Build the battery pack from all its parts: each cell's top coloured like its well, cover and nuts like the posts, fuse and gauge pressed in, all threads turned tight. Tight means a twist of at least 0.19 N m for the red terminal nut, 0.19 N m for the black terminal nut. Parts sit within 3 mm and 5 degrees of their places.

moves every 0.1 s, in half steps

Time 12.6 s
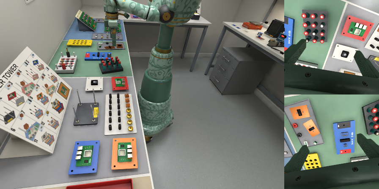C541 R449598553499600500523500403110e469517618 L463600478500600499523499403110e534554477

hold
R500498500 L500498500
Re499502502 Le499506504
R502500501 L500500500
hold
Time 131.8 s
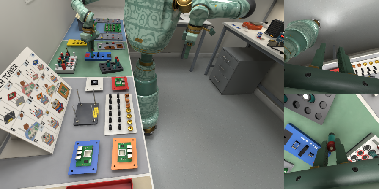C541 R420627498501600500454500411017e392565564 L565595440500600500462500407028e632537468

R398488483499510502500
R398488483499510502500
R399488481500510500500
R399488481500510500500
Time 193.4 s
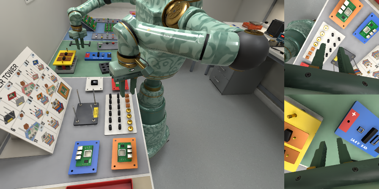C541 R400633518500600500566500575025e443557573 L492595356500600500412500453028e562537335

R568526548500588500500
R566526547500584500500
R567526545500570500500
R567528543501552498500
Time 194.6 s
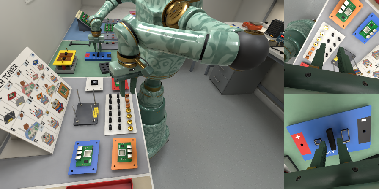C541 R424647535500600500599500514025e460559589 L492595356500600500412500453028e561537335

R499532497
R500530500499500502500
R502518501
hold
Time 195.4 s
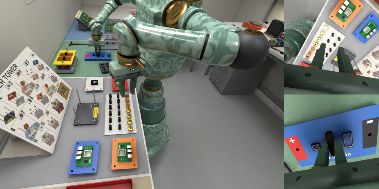C541 R424653534500600500599501514013e459561587 L492595356500600500412500453028e561537335

hold
hold
R500494500
R500464500
R498432499500496500500
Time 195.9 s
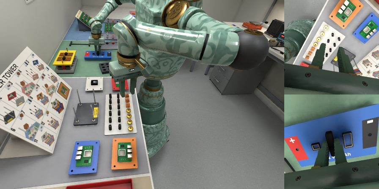C541 R424648534499600500599501514013e459560588 L492595356500600500412500453028e562537335

R491424495500486500500
R482432490500474500500
R474444482500458500500e484482492
R465452479500446500500
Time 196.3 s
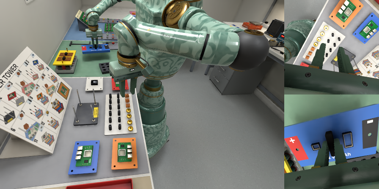C541 R420634532499600500593501537013e459555589 L492595356500600500412500453028e561537335

R457464472501440498500
R450474467500438500500
R444482465500438500500
R443484465500438500500
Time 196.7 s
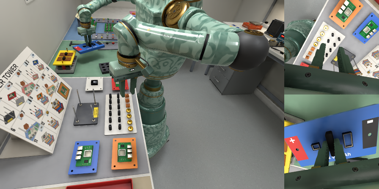C541 R409629525500600500568500574013e451555583 L492595356500600500412500453028e561537335

R443484463500438500500
R443484463499438502500
R443486465499438502500
R444486465499438502500
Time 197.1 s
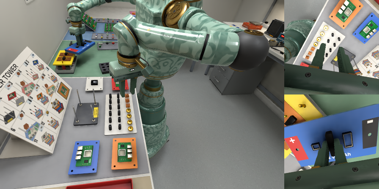C541 R397626517500600500528500596013e443555573 L492595356500600500412500453028e561537335

R444484465500438500500
R443484465500440500500
R443484465499450502500
R443488463499464502500
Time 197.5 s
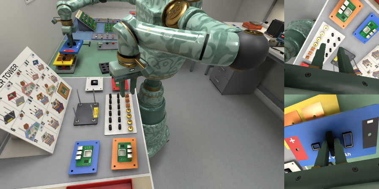C541 R385623510500600500489500599013e435553562 L492595356500600500412500453028e561537335

R443500465499480502500
R448512467
R467512480
hold
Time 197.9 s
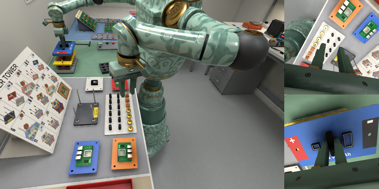C541 R376625504500600500483500599013e430554550 L492596356500600500412500453028e562537335

hold
hold
hold
R501500498
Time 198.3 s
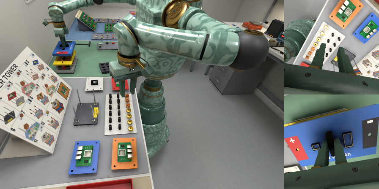C541 R376625504500600500483500599013e430555550 L492595356500600500412500453028e562537335

R503500486
R506498466
R508498454
R507502456501502498500
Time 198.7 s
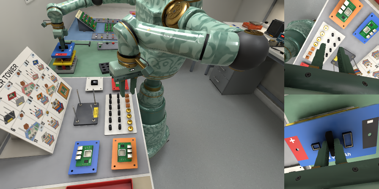C541 R377625497500600500484500599013e429555547 L492595356500600500412500453028e562537335

R506506470
R505512485500500500500
R502514494
R501514498
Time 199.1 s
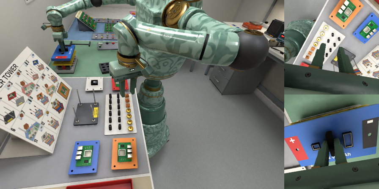C541 R378628494500600500484500599013e428557543 L492595356500600500412500453028e561537335

R500510500
hold
hold
hold
hold
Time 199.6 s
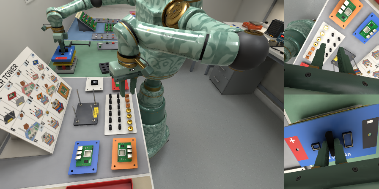C541 R378629494500600500484500599013e429557543 L492595356500600500412500453028e562537335

R502512501
R502524501
R502526501
R500518500
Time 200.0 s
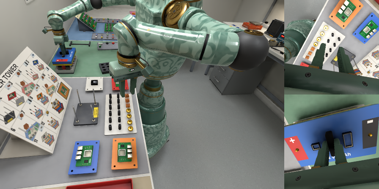C541 R378634494500600500484500599013e429559542 L492595356500600500412500453028e562537335

R500510500
hold
hold
hold
R502504501500500500510
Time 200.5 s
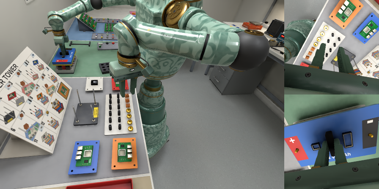C541 R378634494500600500484500599013e429560542 L492595356500600500412500453028e562537335

R502504501500500500509
hold
hold
R501480503
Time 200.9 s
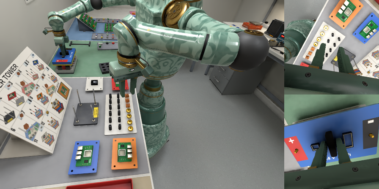C541 R378635494500600500484500599022e429560542 L492595356500600500412500453028e562537335

R502446505
R517432525500496500500
R537450556501486498500
R551478584501476498500
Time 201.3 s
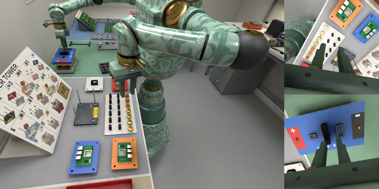C541 R381624500500600500480500598022e430554551 L492595356500600500412500453028e561537335

R558504595501464498500
R561518598498458499500
R563522597498454499500
R563522597501454498500
